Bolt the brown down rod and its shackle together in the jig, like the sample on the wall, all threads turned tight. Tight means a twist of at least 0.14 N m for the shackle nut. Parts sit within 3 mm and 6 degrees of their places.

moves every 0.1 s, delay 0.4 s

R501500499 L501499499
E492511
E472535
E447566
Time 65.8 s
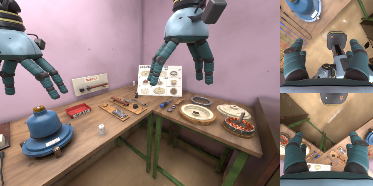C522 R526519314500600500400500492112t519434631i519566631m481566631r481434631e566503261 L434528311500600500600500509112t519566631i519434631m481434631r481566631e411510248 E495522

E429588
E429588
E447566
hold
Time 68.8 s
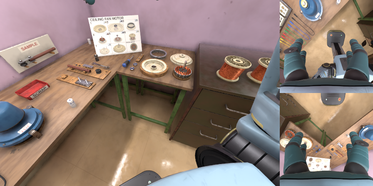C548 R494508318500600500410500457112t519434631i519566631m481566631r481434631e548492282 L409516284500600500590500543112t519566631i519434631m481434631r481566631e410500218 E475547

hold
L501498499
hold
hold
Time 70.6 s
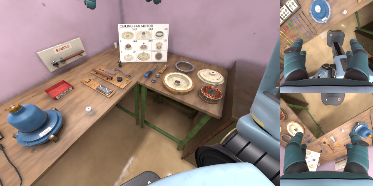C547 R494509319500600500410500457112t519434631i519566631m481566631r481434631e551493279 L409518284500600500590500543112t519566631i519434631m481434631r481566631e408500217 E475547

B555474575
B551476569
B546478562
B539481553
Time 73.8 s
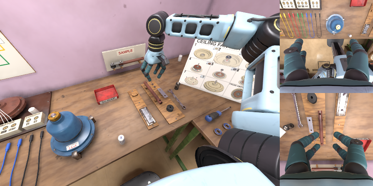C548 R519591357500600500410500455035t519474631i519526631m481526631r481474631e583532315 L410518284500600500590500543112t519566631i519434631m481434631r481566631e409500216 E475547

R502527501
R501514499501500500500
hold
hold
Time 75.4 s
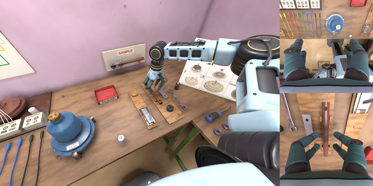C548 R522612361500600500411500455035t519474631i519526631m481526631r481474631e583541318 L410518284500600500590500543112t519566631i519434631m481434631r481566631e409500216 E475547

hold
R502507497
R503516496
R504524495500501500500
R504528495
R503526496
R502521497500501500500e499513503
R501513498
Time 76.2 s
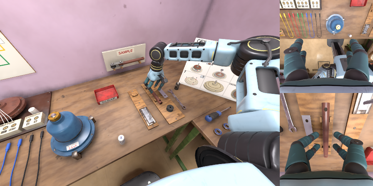C548 R522615360500600500411500455035t519474631i519526631m481526631r481474631e584543318 L410518284500600500590500543112t519566631i519434631m481434631r481566631e409500217 E475547

hold
R500502499
hold
hold
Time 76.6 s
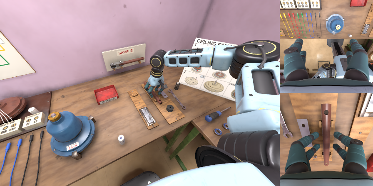C548 R523623360500600500410500456035t519474631i519526631m481526631r481474631e584546318 L410518284500600500590500543112t519566631i519434631m481434631r481566631e409500216 E475547

hold
Rt500505500i500495500m500495500r500505500
hold
Rt500505500i500495500m500495500r500505500
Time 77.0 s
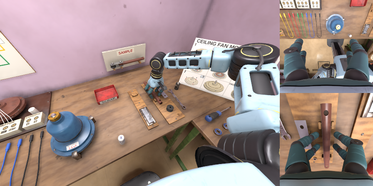C548 R523624360500600500410500456035t519474631i519526631m481526631r481474631e584547318 L410518284500600500590500543112t519566631i519434631m481434631r481566631e409500216 E475547

Rt500505500i500495500m500495500r500505500
Rt500505500i500495500m500495500r500505500
Rt500505500i500495500m500495500r500505500
Rt500505500i500495500m500495500r500505500
Rt500501500i500499500m500499500r500501500
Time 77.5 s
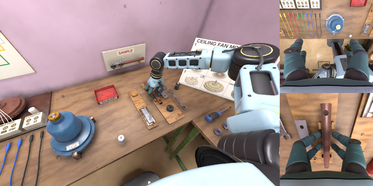C548 R523624360500600500410500456025t519480631i519521631m481521631r481479631e584547318 L410518284500600500590500543112t519566631i519434631m481434631r481566631e409500216 E475547

Rt500506497i500490496m500490496r500510496
Rt500512495i500480492m500481492r500519492
Rt500516493i500475488m500475488r500525488
hold
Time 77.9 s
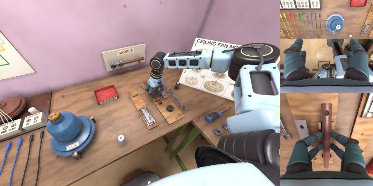C548 R523624360500600500410500456018t519484632i519518632m481517632r481483632e584547318 L410518284500600500590500543112t519566631i519434631m481434631r481566631e409500216 E475547

Rr500523489
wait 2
R500487499
R498474498
R490461492
R479457484
R465464474
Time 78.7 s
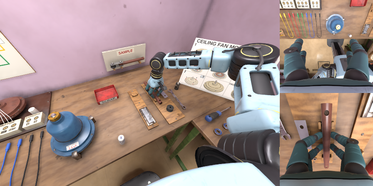C548 R523624360500600500410500456015t519485631i519516631m481516631r481485631e584547318 L410518284500600500590500543112t519566631i519434631m481434631r481566631e409500216 E475547

R454476468e474484508
R450489465e469487510
R454499467e468490510
R466507475
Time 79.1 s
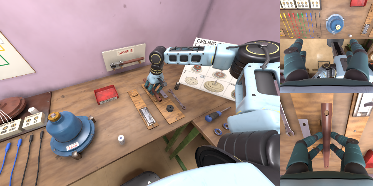C548 R519613357500600500410500456015t519485631i519516631m481516631r481485631e583543318 L410518284500600500590500543112t519566631i519434631m481434631r481566631e409500216 E475547

R479512483
R490510491
hold
hold
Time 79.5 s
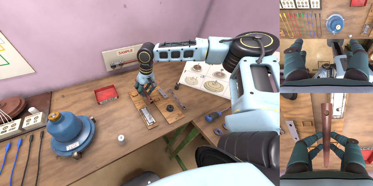C548 R505610347501600500410501456015t519485631i519516631m481516631r481485631e575540321 L410518284500600500590500543112t519566631i519434631m481434631r481566631e409500216 E475547

hold
hold
hold
hold
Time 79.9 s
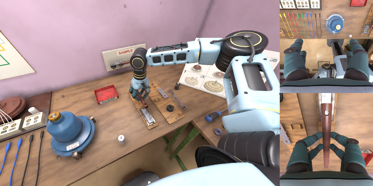C548 R501613344500600500410500456015t519485631i519516631m481516631r481485631e572540321 L410518284500600500590500543112t519566631i519434631m481434631r481566631e409500216 E475547

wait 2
R500500499
R501502499500499500500
R501504499
R501506499
R501506500
R501507499
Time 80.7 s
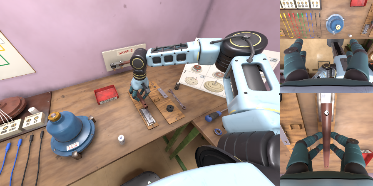C548 R501613344500600500410500456015t519485631i519516631m481516631r481485631e572540322 L410518284500600500590500543112t519566631i519434631m481434631r481566631e409500216 E475547

R500507499
R500507499
R500507499
R500507499
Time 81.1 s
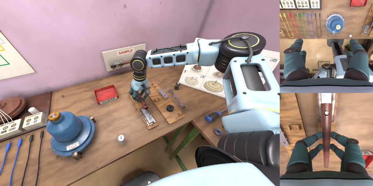C548 R501615344500600500411500455015t519485631i519516631m481516631r481485631e572541322 L410518284500600500590500543112t519566631i519434631m481434631r481566631e409500216 E475547

R500507499
R500507499
R501507499
R501507499
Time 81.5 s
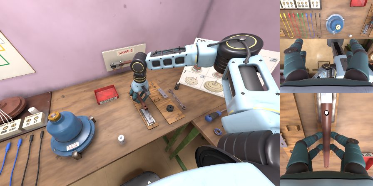C548 R501618344500600500411500455015t519485631i519516631m481516631r481485631e572542322 L410518284500600500590500543112t519566631i519434631m481434631r481566631e409500216 E475547

R501507499
R500507499
R500507499
R500506499
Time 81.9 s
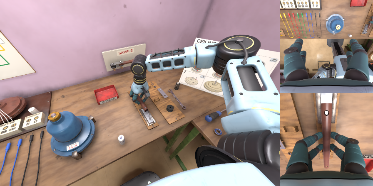C548 R501620344500600500411500455015t519485631i519516631m481516631r481485631e572543322 L410518284500600500590500543112t519566631i519434631m481434631r481566631e409500216 E475547

R500506499
hold
hold
hold
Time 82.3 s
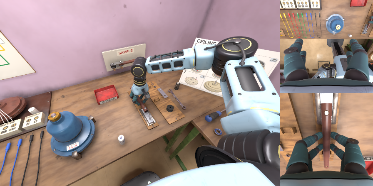C548 R501623344500600500411500455015t519485631i519516631m481516631r481485631e571544323 L410518284500600500590500543112t519566631i519434631m481434631r481566631e409500216 E475547

hold
hold
hold
R501500499
hold
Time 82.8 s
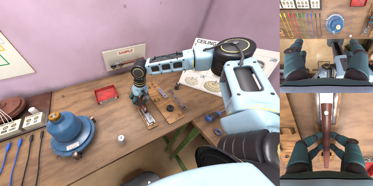C548 R501624344500600500411500455015t519485631i519516631m481516631r481485631e571545323 L410518284500600500590500543112t519566631i519434631m481434631r481566631e409500216 E475547

hold
R501501499t500509496i500484493m500484493r500516493
Rt500502499i500496499m500496499r500504499
Rt500498500i500502500m500502500r500498500
Rt500497500i500504500m500504500r500497500
Rt500494500i500506500m500506500r500493500
Rt500491500i500509500m500509500r500491500
Ri500506500m500507500r500493500
Rm500504500
Rm500501500
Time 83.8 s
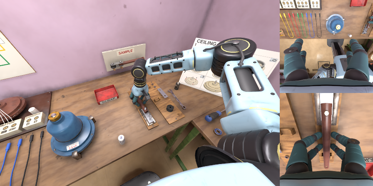C548 R502625344500600500411500455023t519481631i519520631m481520631r481481631e571545323 L410518284500600500590500543112t519566631i519434631m481434631r481566631e409500216 E475547

hold
hold
hold
R501487499i500498499m500498499r500502499
R503474499t500504499i500492498m500492498r500508498e505488496
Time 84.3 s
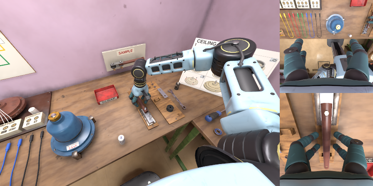C548 R502625344500600500411500455036t519473631i519526631m481526631r481474631e571545323 L410518284500600500590500543112t519566631i519434631m481434631r481566631e409500216 E475547

R514462496500499500500t500501500i500497499m500497499r500503499
R528460492i500502501m500502501r500498501
R546470488500499500500t500499501i500504501m500504501r500496501
R559484485500498500500
R567495483
R570501482499498499500
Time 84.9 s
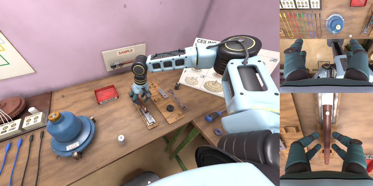C548 R504617344500600500411500455030t519475630i519522630m481522630r481478630e576541321 L410518284500600500590500543112t519566631i519434631m481434631r481566631e409500216 E475547

R568505482499498499500
R562507483499497499500
R551510486
R539510489500498499500
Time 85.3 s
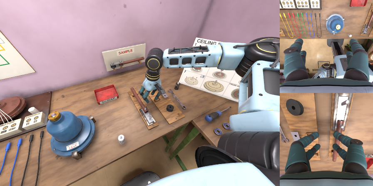C548 R518611341499600501411500454034t519474631i519525631m481525631r481475631e589543315 L410518284500600500590500543112t519566631i519434631m481434631r481566631e409500217 E475547

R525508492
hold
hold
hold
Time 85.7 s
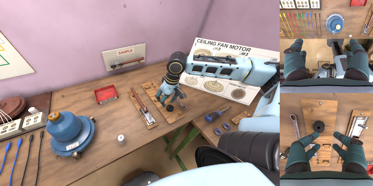C548 R537613336499600500413499451034t519474631i519525631m481525631r481475631e606551302 L409518284500600500590500543112t519566631i519434631m481434631r481566631e409500217 E475547

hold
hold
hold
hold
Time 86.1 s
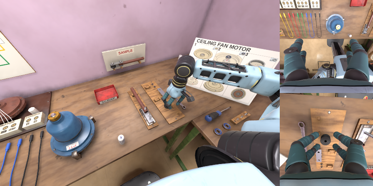C548 R544615335500600500413500451034t519474631i519525631m481525631r481475631e610555297 L409518284500600500590500543112t519566631i519434631m481434631r481566631e409500217 E475547

R496499508500495500500
R493499517500491500500
R491499522500488500500
R491500521500487500500
R493500515500490501500
R496499508
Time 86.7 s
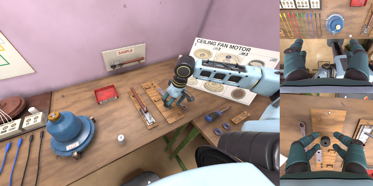C548 R543615336500600500414500449034t519474631i519525631m481525631r481475631e609554298 L409518284500600500590500543112t519566631i519434631m481434631r481566631e409500217 E475547

hold
R499499500501499500500
hold
hold
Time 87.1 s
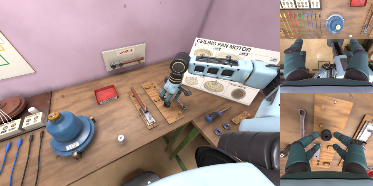C548 R541615341500600499421500439034t519474631i519525631m481525631r481475631e606552302 L409518284500600500590500543112t519566631i519434631m481434631r481566631e409500217 E475547

hold
hold
hold
R500507498
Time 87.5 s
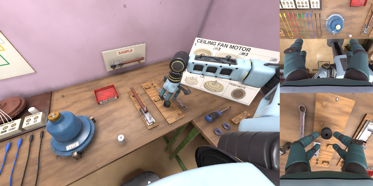C548 R540615343500600500422500437034t519474631i519525631m481525631r481475631e605552302 L409518284500600500590500543112t519566631i519434631m481434631r481566631e409500217 E475547

R500515498
R500523498
R500526499
R500524499
R500520498
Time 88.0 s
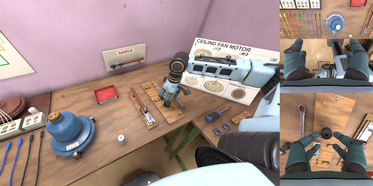C548 R540616342500600500422500437034t519474631i519525631m481525631r481475631e605552303 L409518284500600500590500543112t519566631i519434631m481434631r481566631e409500217 E475547

R500513498
hold
R500502499
hold
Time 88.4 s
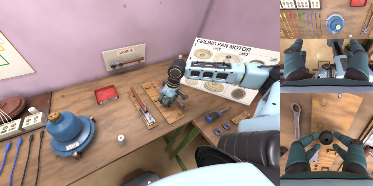C548 R540624342500600500422500437034t519474631i519525631m481525631r481475631e605553303 L409518284500600500590500543112t519566631i519434631m481434631r481566631e409500217 E475547

hold
Rt500512500i500488500m500489500r500511500
Rm500488500
Rt500512500i500488500m500488500r500512500
Rt500503499i500496499m500496499r500504499
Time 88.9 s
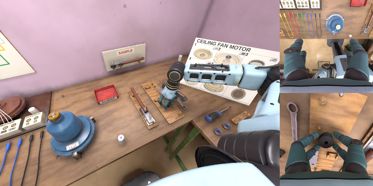C548 R540626342500600500422500437034t519475631i519525631m481525631r481475631e604553304 L409518284500600500590500543112t519566631i519434631m481434631r481566631e409500217 E475547

Rt500504497i500493496m500496497r500505497
hold
Rt500508498i500489497m500492498r500508498
Ri500489497m500492498r500508498
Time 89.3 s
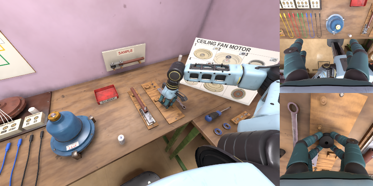C548 R540626342500600500422500437016t519484632i519516632m481514631r481486631e604553304 L409518284500600500590500543112t519566631i519434631m481434631r481566631e409500217 E475547

Rt500508498i500487496m500491498r500509498
Rt500509497i500486495m500490496r500510496
Rt500510497i500485495m500489496r500511496
Rt500510496i500484494m500488495r500512495
Rt500510496i500483493r500512495
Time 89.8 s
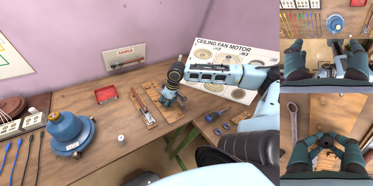C548 R540626342500600500422500437013t519486631i519515631m481512630r481488630e604553304 L409518284500600500590500543112t519566631i519434631m481434631r481566631e409500217 E475547

R500493499t500511495i500482492m500486494r500514494
R500481499t499512495i500480491m500485493r500515493
R497467496
R491454490
R480455480
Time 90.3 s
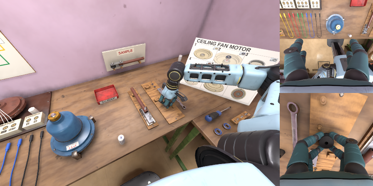C548 R540626342500600500422500437011t519487630i519514631m481511630r481489630e604553304 L409518284500600500590500543112t519566631i519434631m481434631r481566631e409500217 E475547

R467466468
R456479459
R450489453e472483524
R451495452499501500500e468481525
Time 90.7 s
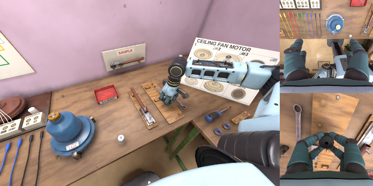C548 R540619341500600500422500437010t519487630i519514631m481511630r481489630e605553303 L409518284500600500590500543112t519566631i519434631m481434631r481566631e409500217 E475547

R455500455
R464506464
R475512475
R486513485
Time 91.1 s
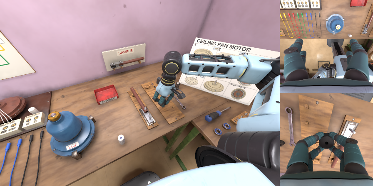C548 R528610331500600501422500437010t519487630i519514631m481511630r481489630e601549307 L409518284500600500590500543112t519566631i519434631m481434631r481566631e409500217 E475547

hold
R498505496
hold
hold
